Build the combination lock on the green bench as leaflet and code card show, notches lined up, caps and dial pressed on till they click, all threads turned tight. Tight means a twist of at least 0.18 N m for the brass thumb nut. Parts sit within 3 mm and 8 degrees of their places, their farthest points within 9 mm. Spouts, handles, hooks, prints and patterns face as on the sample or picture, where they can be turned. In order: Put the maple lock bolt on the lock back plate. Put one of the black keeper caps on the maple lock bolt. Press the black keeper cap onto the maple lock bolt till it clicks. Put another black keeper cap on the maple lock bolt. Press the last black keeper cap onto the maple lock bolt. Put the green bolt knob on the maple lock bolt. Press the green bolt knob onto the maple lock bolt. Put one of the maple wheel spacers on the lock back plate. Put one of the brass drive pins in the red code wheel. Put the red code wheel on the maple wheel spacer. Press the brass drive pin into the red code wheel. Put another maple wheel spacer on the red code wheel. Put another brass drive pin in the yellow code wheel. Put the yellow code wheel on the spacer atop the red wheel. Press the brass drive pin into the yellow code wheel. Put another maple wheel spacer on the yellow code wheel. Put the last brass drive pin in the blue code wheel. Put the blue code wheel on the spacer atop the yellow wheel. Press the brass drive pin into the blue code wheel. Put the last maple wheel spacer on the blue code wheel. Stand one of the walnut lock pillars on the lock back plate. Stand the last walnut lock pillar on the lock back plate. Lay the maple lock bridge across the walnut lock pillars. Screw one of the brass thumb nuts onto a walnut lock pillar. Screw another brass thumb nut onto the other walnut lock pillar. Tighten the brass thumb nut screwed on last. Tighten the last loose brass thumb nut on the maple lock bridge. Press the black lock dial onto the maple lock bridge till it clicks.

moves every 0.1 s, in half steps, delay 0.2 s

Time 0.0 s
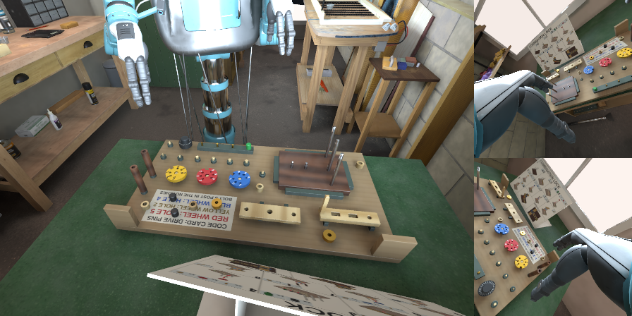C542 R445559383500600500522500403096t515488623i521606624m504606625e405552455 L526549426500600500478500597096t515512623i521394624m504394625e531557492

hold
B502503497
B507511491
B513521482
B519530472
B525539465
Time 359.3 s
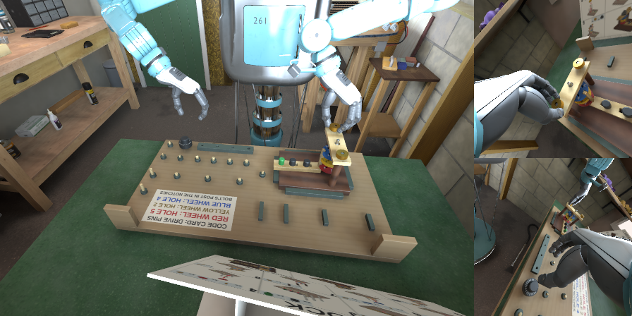C542 R464590405500600500595500469052t515513624i524580625m507580625e405530471 L562587382500600500426500568018t516469624i524436625m506437624e611515410

L502500500500610502500t502473489m500511495e589482546
L500500500500610502500t502475491i497513496
L500500500500608500500t502476491i498512496m499510496e566476544
L500500502502602500500t501478492
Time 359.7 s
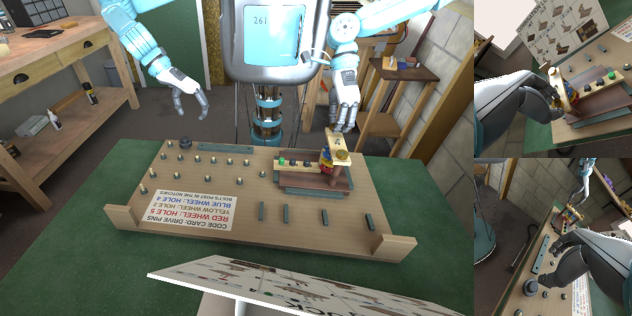C542 R464590405500600500595500469052t515513624i524580625m507580625e405530471 L563588381500600500497500600017t516469624i524436625m506437624e629510417

L501502504502594500500t501480493i498511497m500509497e511454514
L500500502500572502500t501482494
L500500502500548502500i498510497
L498502502502534502500t502483494m500509496e474460491
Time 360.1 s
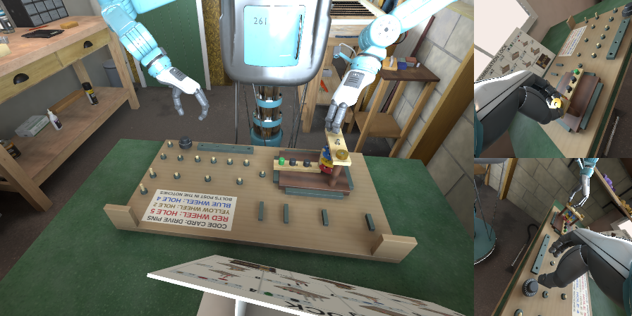C542 R464590405500600500595500469052t515513624i524580625m507580625e405530471 L563588381501600500566499575017t515468624i524436625m505437625e637503424

L500502502502530500500t502484495e478472492
L500500502500530498500
L498500502500530498500t503482494i498511497m500510496
L500500502502534500500t503481493
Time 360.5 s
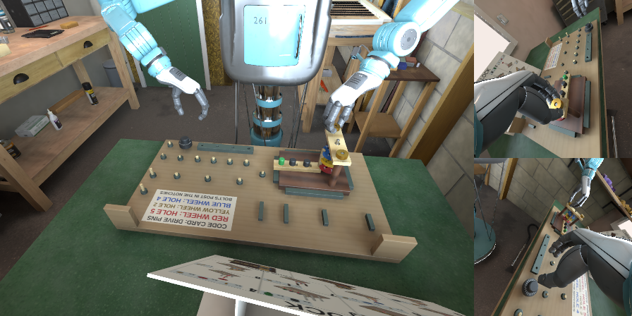C542 R464590405500600500595500469052t515513624i524580625m507580625e405530471 L563587381500600500584500554018t514469624i524436625m506436625e633495422

L500502502502550500500e527588505
L500502502502566500500e515592501
L502500502502578500500t502480493
L500500502502594500500
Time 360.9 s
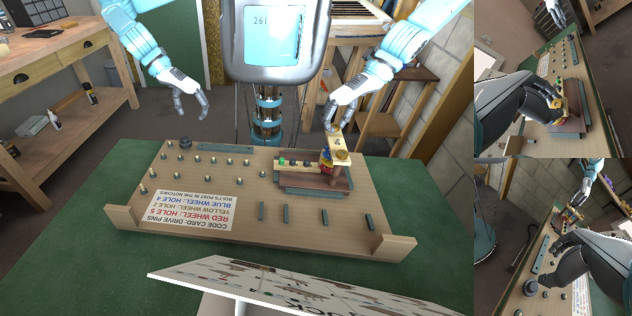C542 R464590405500600500595500469052t515513624i524580625m507580625e405530471 L563588381500600499596500527018t515469624i524436625m506437625e637507423

L501500504500606500500
L501500504500610500500e418520455
L500500502500610500500
L500500502500610498500
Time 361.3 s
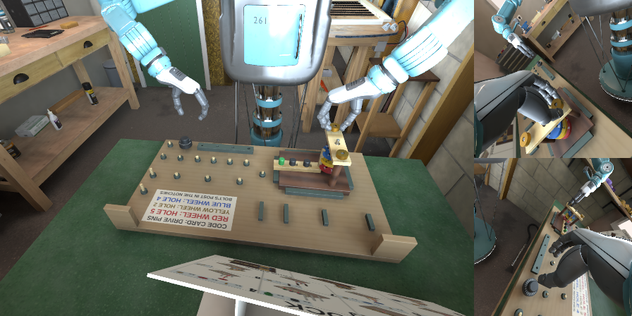C542 R464590405500600500595500469052t515513624i524580625m507580625e405530471 L563588381500600500596500472018t514469624i524436625m506436625e630519418

L501500504500610498500t504481494e395498466
L501500504499610496500
L502500502499610496500e411488483
L502500502500610498500t504481494i498508497m500507497
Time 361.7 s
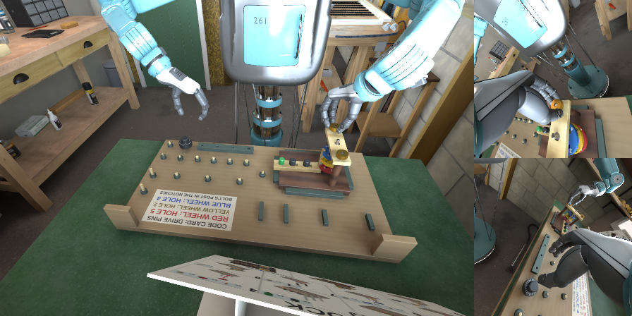C542 R464590405500600500595500469052t515513624i524580625m507580625e405530471 L562588381498600500537501407018t514470624i524437625m506437625e610521410

L502500502500608498500t503481494
L502500502497594496500t503482494e469480498
L502500500497574496500t502481494
L502500500500542498500t502480493
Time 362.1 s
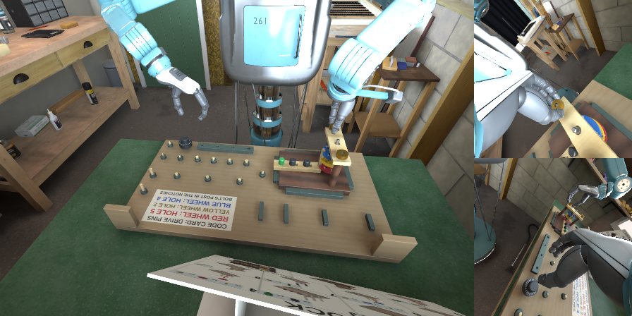C542 R464590405500600500595500469052t515513624i524580625m507580625e405530471 L562588381498600501460500408018t515471624i524437625m506438624e595519408

L502500500500516498500t501478493i499509497m500507497
Lt501477492
Lt501477492i498510497m500508497
L504500499498498498500t501484495i499507498m500506498
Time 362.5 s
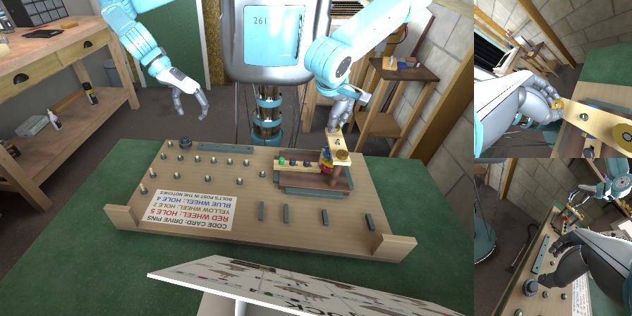C542 R464590405500600500595500469052t515513624i524580625m507580625e405530471 L562588381499600501431500427018t516470624i524437625m506438624e592517408

L504500499498490498500t500495499i499502499m500502499
L504500499498476498500t500501500i500499500m500499500
L504500499498442498500t501501500i500498500
L502500500500408498500t501501500i500497500m500498500e523512504
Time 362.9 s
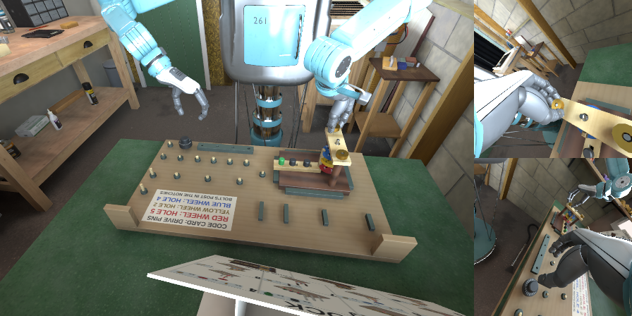C542 R464590405500600500595500469052t515513624i524580625m507580625e405530471 L562588381499600501432500427018t515471624i524437625m506438625e592517408

L502500500500392500500t502501500i500497500m500497500
L504500497500390500500t502502500i500497500m500496500
L504500499500392498500e578502511
L502500500500392498500m500498500
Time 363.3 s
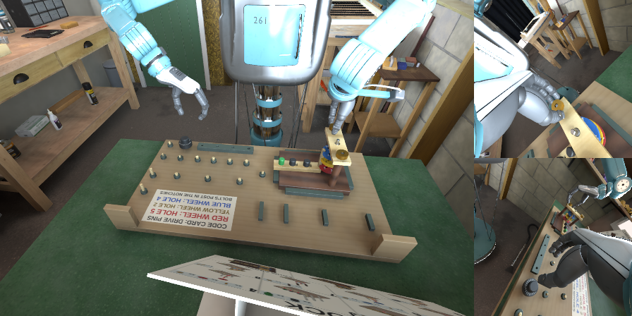C542 R464590405500600500595500469052t515513624i524580625m507580625e405530471 L562588381500600500484500401025t515474625i524434625m506436625e597520408

L500498500500390500500t499501500i500499500m500498500e599492527
L500500500498390500500
L500500500498390500500m500499501e598484542
L500500500500392502500
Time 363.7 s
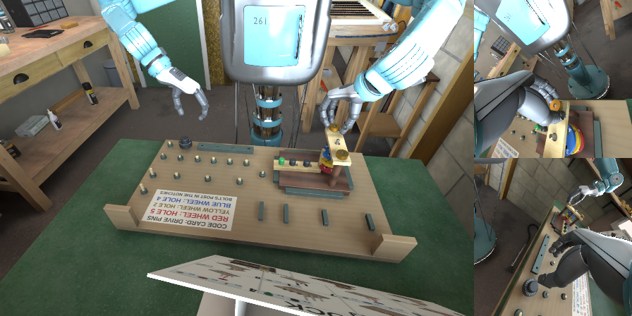C542 R464590405500600500595500469052t515513624i524580625m507580625e405530471 L563588381501600500559500420028t516475624i524432625m506432625e616520412

L500498500500396502500e576468546
L500498500498402500500i500499500
L498498500498420500500
L498500502500438502500
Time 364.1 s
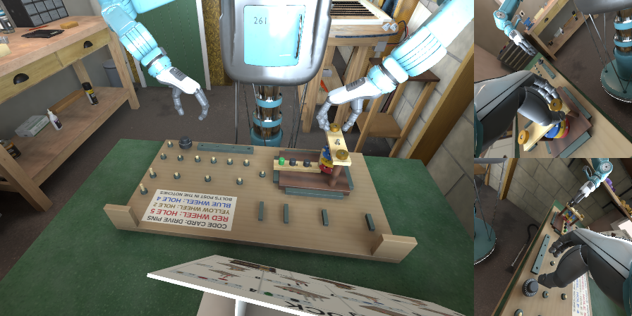C542 R464590405500600500595500469052t515513624i524580625m507580625e405530471 L563588381501600501599499485030t515476624i524432625m506431626e634515420

L500500500500448502500
L500500500500452500500
L498500502500452500500e498478502
L499500504502450500500e512516508
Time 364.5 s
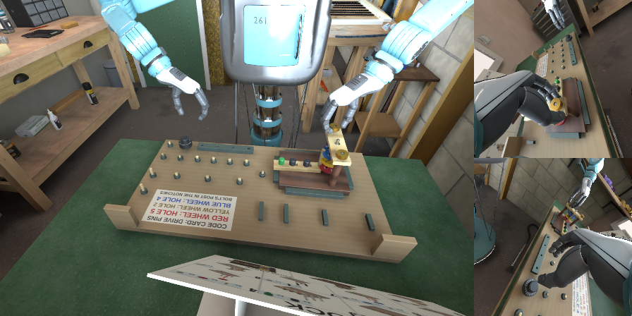C542 R464590405500600500595500469052t515513624i524580625m507580625e405530471 L563588381500600500594500535030t515476624i524431625m506431626e638507424

L500500502500448500500e518544511
L500498498498446500500e518554511
L501500496498436500500
L501500496500416500500
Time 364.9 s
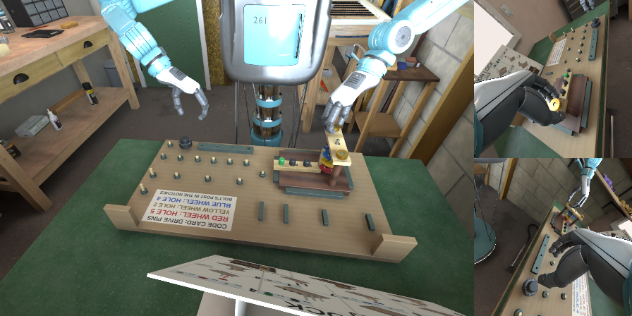C542 R464589405500600500595500469052t515513624i524580625m507580625e405530471 L563588382501600501576499565030t515476624i524431625m506431626e640508425

L500498498500400500500m500500499
L498500500498392500500
L498500498498390500500
L498500500500390500500e411516451
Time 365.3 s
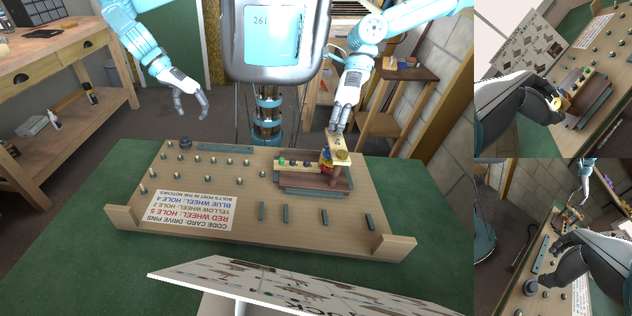C542 R464590405500600500595500469052t515513624i524580625m507580625e405530471 L563588382500600501527499596030t515476624i524431625m506431625e638517423

L498500500502392498500e407510455
L498500500502392498500e407512463
L498502502502396498500e413496471
L500502502502410498500e424476476
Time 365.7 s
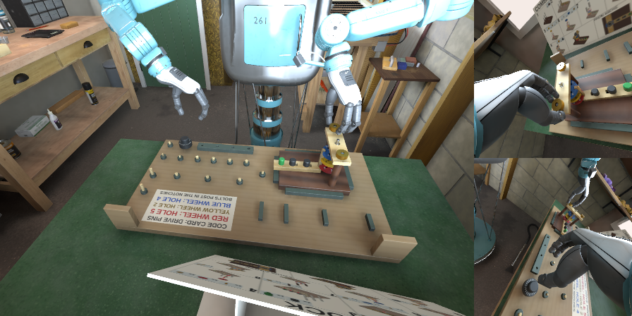C542 R464590405500600500595500469052t515513624i524580625m507580625e405530471 L563587381499600500450499587030t515476624i524431625m506431625e621521414

L500500500500434498500e444470485
L500498500500466498500
L500498498
L500500500500500500500
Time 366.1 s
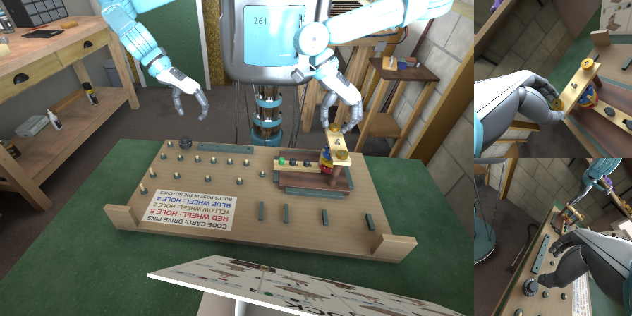C542 R464590405500600500595500469052t515513624i524580625m507580625e405530471 L562588382500600500408500539030t515476624i524431625m506431625e606519409

hold
hold
Lt500495500i500503501m500503501
L500502500500502500500i500504501m500504501
Lt500495500i500505500m500504500
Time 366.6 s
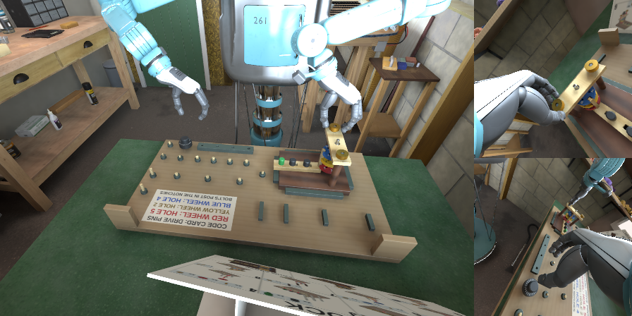C542 R464590405500600500595500469052t515513624i524580625m507580625e405530471 L562587382500600500406500535030t515476624i524431625m506431625e604518409

L500500500500504500500t500499500
Lt500492498i499504499m500503499
L502500498500512500500t501483494i499508497m500507497
L502500498500546500500t502477492i498511496m500509496
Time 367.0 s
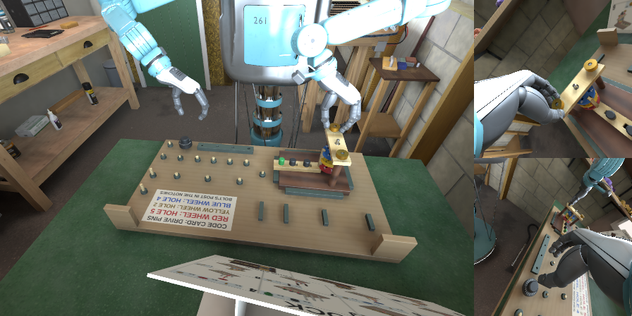C542 R464590405500600500595500469052t515513624i524580625m507580625e405530471 L562588382500600500407500536022t515472625i524435626m506435625e605518409

L502500500500582500500t502477492i498511496m500508496e549474511
L502498500500602502500t503475491i498513496m499509496
L502498500500608502500t503472489i498514495m499510496e581470527
L502498500500608500500t504472488i498515495
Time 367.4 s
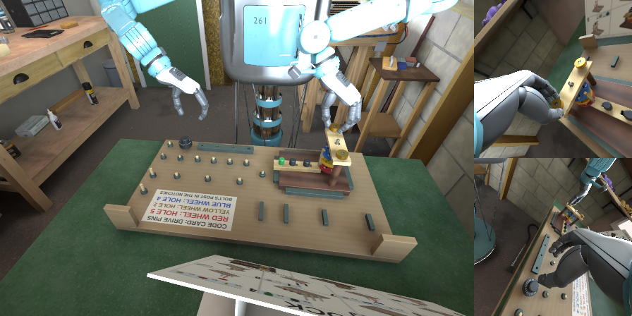C542 R464590405500600500595500469052t515513624i524580625m507580625e405530471 L562588382500600500417500556018t515470624i524436625m506438624e610516410

L500498500500608500500e584478540
L500498500500608500500t503474489i498515495
L500500500500606502500t503475490i498514495m500509496e570478545
L500500500500604502500t503477491
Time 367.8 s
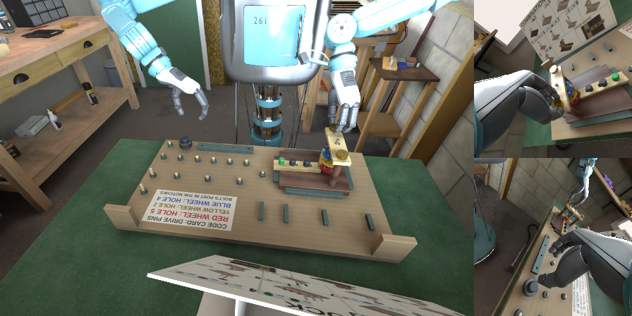C542 R464590405500600500595500469052t515513624i524580625m507580625e405530471 L563588382501600501490499599017t515468623i524436625m506438624e627510416

L498500502500600502500t502479493i498513496m500508497e520460520
L498500502500576502500t502480493m500507497
L498500502500548502500t502481493i499513496
L499500504500534500500i499512496
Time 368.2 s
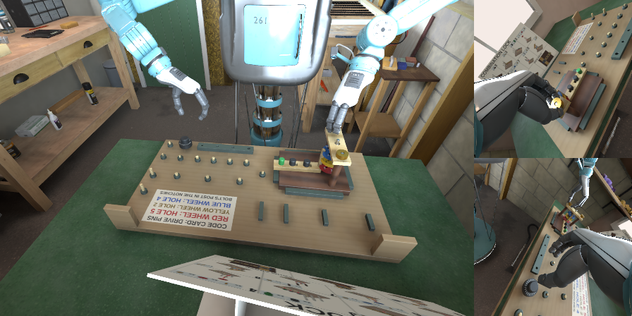C542 R464590405500600500595500469052t515513624i524580625m507580625e405530471 L563588381501600500561499579017t515468623i524435625m506437624e637504424

L499500504502530500500e469458490
L498500502502530500500t503480493i498513496m499509496e474466491
L498500502500530498500t504479492m499510496
L496500503500530498500i497514496
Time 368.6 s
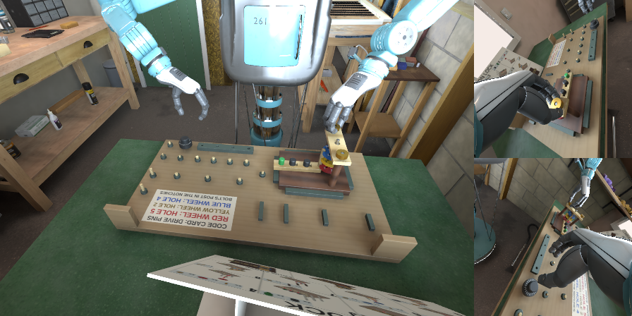C542 R464590405500600500595500469052t515513624i524580625m507580625e405531471 L563588381500600500582500557017t514468623i524435625m506437624e633496423

L496500503500542500500t503478492
L498500502502558500500e537596511
L501500504502566500500e517594503
L501500504500578500500
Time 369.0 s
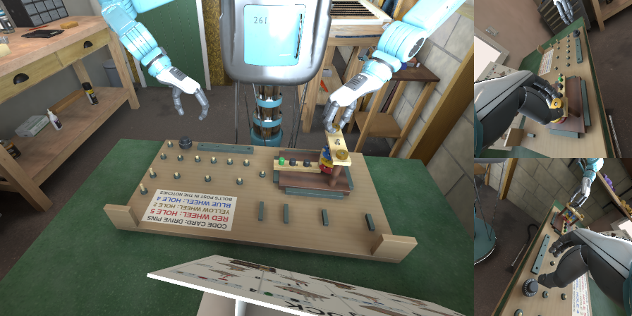C542 R464590405500600500595500469052t515513624i524580625m507580625e405530471 L563588381500600500593500536017t515469624i523436625m505438624e636502423

L501500504500594500500t503479493i499513496m500508497
L501500504500604500500
L501500504500608500500
L501500504500608498500t503481493i498512496m501507497e403512454
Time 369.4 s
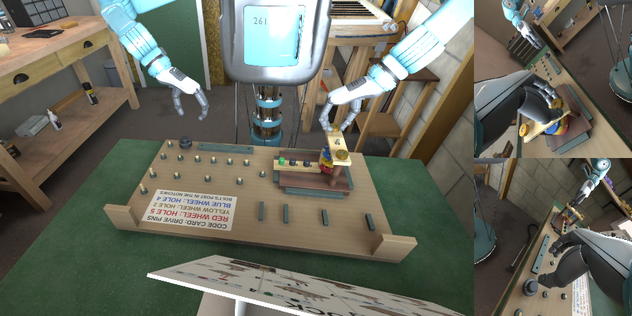C542 R464590405500600500595500469052t515513624i524580625m507580625e405530471 L563588381500600500599500490017t515468624i523435625m505438624e634518420

L501500504502608498500t503482494
L503500504502598498500i499511496
L503500504499584496500t504482494m500506497e422492479
L503500504499558496500i499510497
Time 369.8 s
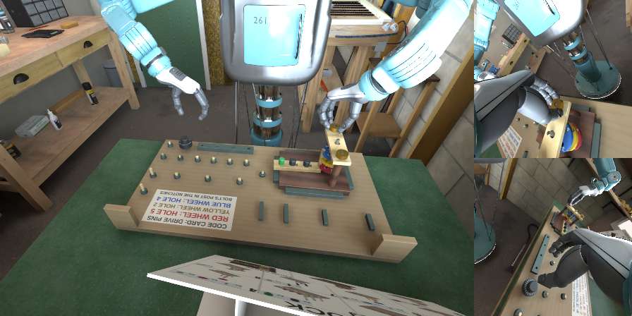C542 R464590405500600500595500469052t515513624i524580625m507580625e405530471 L562588381499600500556501417017t514469624i523436625m506438624e615522412

L504498501
L504498501499508496500t503479493i498510497m499506498
hold
hold
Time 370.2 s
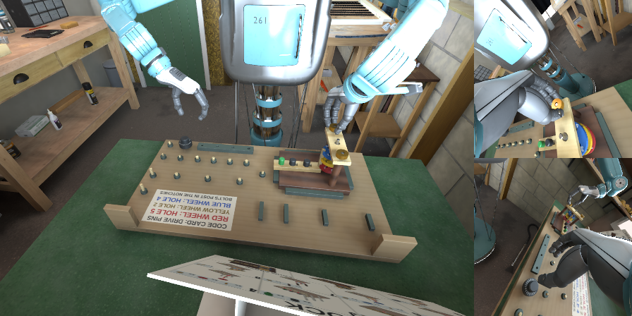C542 R464590405500600500595500469052t515513624i524580625m507580625e405530471 L562588381499600501518501402018t515470624i524436625m506438624e604521409

Lt502490497i499505498m500503498
Lt501500500i501500500m501500500
L504498501500500498500t500501500i500499500m501499500
Lt500501500i500498500m500498500
L504500501t500501500i500497500m500497500
Lt501502500i500496500m500496500
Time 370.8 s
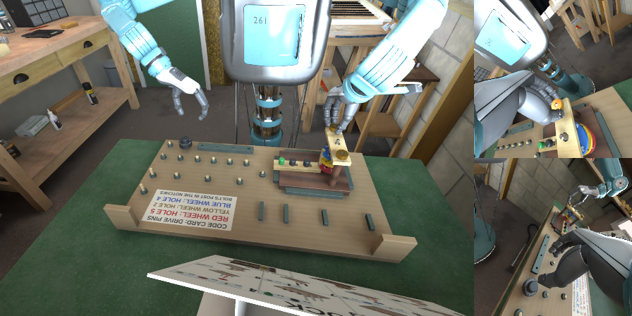C542 R464590405500600500595500469052t515513624i524580625m507580625e405530471 L562588381499600500517500401021t515472624i524435625m506438624e604521409

Li500498500
Lt501502499m500499500
Lt500501500
Lt500501500m500499500
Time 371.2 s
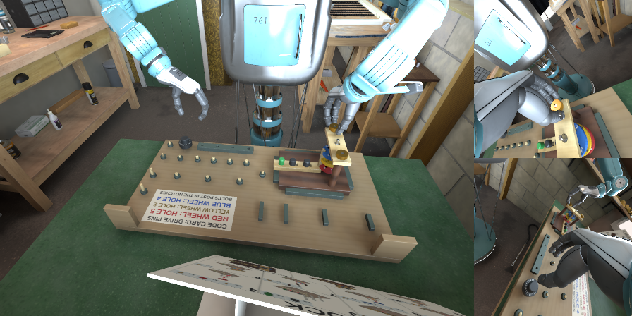C542 R464590405500600500595500469052t515513624i524580625m507580625e405530471 L563588381500600500517500401026t515474624i524432625m506434624e604521409

L500500500500476500500i500499500
L500500500500440500500m500498501e551496510
L502500500500418500500
L502500500500410500500
L500500502500408500500m500499500e586492532
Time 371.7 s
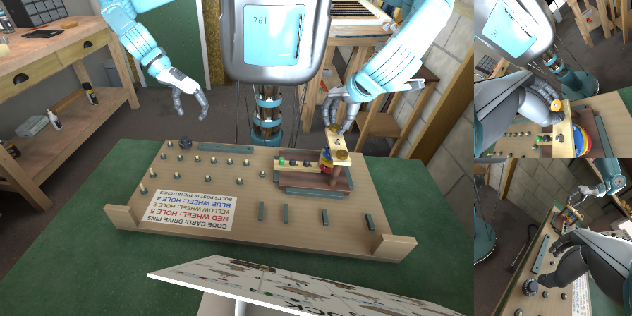C542 R464590405500600500595500469052t515513624i524580625m507580625e405530471 L562588381500600500529500404029t515475624i524432625m506432624e609521410

L500500500500410502500
L500498500500418502500
L500500502500430502500e555482530
L500500500500452500500
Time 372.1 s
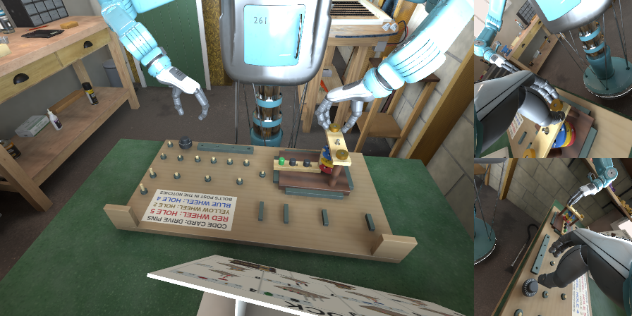C542 R464590405500600500595500469052t515513624i524580625m507580625e405530471 L563588381501600500581499442030t515476624i524431625m506431625e626519416

L500500500
hold
L500500500500500502500
hold
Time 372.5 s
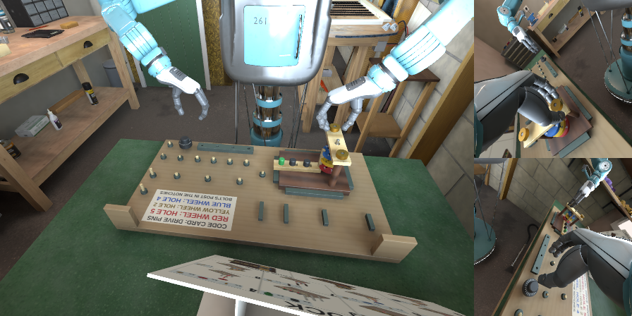C542 R464590405500600500595500469052t515513624i524580625m507580625e405530471 L563588381500600500598500482030t515476624i524431625m506431625e634516420

hold
Lt500495500i500504500m500504500
hold
Li500504500m500504500
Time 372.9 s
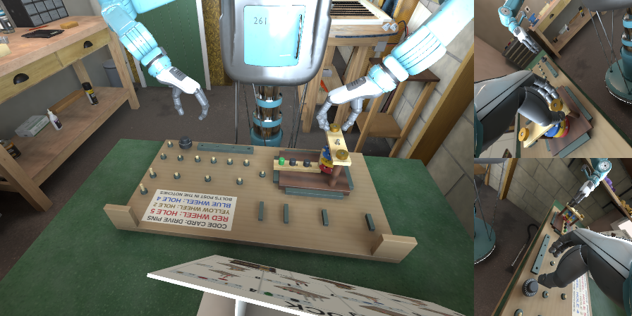C542 R464590405500600500595500469052t515513624i524580625m507580625e405530471 L563588381499600500598501482030t515476624i524431625m506431625e634516420

Lt500496500i500504500m500499500
Lt500496500i500504500m500499500
Lt500501500i500504500
Lt501493498i499503499m500505499
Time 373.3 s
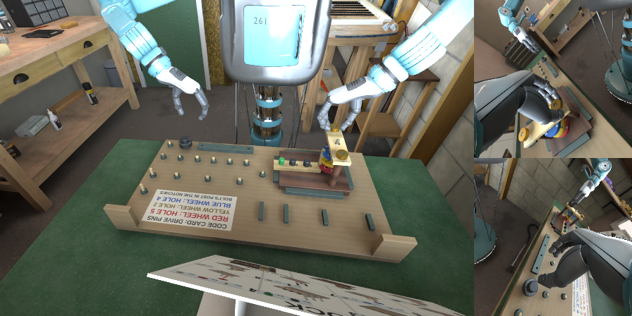C542 R464590405500600500595500469052t515513624i524580625m507580625e405530471 L563588381499600500598501482022t515471624i524435625m506434625e634516420

Lt502479493i498509497m500511496
Lt503470488i498513495m499515494
Li498513495
Lt502475490m499513495
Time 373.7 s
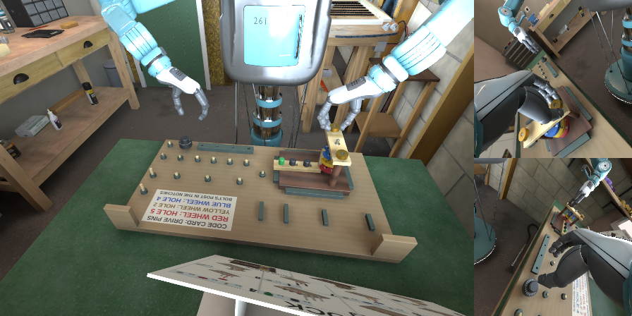C542 R464590405500600500595500469052t515513624i524580625m507580625e405530471 L563588381500600500598501482017t515468624i524437625m506435625e634516420

Lt502477491i498511496m500512495
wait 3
L500500500500502500500
L500500500500510498500
L500500500500518498500
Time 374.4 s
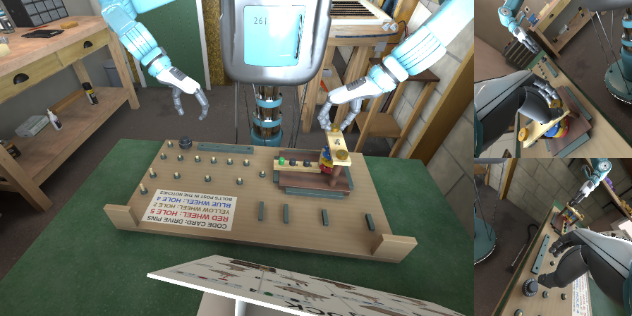C542 R464590405500600500595500469052t515513624i524580625m507580625e405530471 L563588381500600500598501482017t515468624i524438625m506435625e634517420

L500500500500524500500
L500500500500526500500
L500500500500526500500
L500500500500524500500
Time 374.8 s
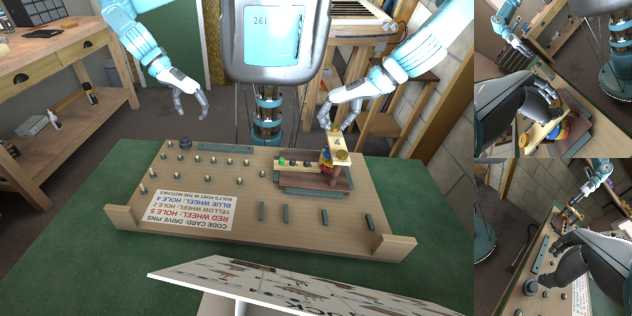C542 R464590405500600500595500469052t515513624i524580625m507580625e405530471 L563588381500600500596500471017t516468624i524437625m506435625e632518419

L500500500500524500500
L500500500500524500500
L500500500500524500500t500476491i498512496
L500500500500524500500t500473488i498514495m500514494
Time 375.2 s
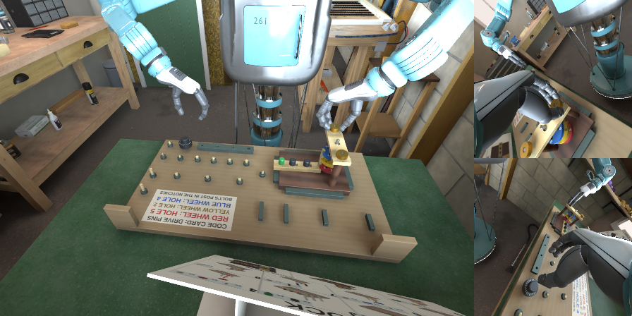C542 R464590405500600500595500469052t515513624i524580625m507580625e405530471 L563588381500600500588500452017t517468624i524437625m506435625e628519417

Lt501469486i497516494m500515493
L498500502500506500500t501468485i497517494m499516493
hold
hold
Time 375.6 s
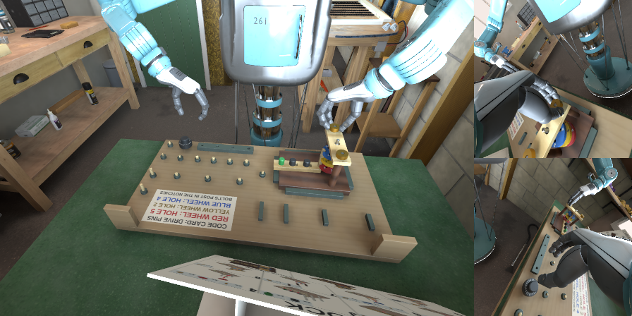C542 R464590405500600500595500469052t515513624i524580625m507580625e405530471 L563588381500600500581500441016t517468624i523437625m507435624e624520415

L500500500500508500500e489494494
L500500500500518500500
L498500500500522500500
L498500500500522500500
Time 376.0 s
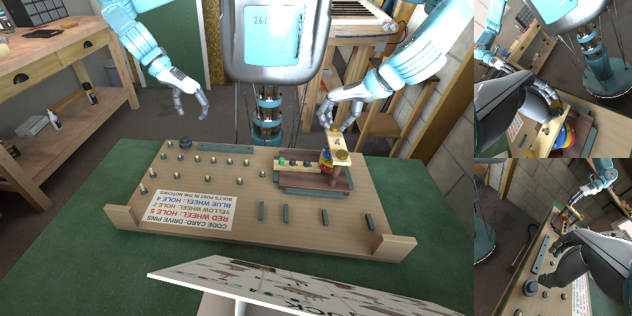C542 R464589405500600500595500469052t515513624i524580625m507580625e405530471 L563588381500600500578500437016t516468624i523437625m505436624e623520415

L498500500500522500500
L498500500500524500500
L498500500500524498500t499468486m501515494
L498500500500522498500
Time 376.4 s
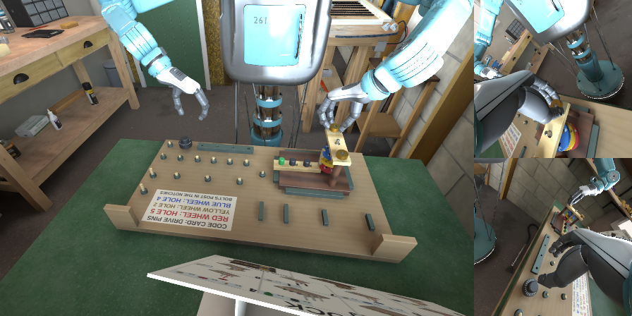C542 R464590405500600500595500469052t515513624i524580625m507580625e405530471 L563588381499600500567501426016t517468624i523437625m505436624e619520413

L498500502500522500500
L500500502500522500500
L500500502500514500500
L500500502500506500500t498467485
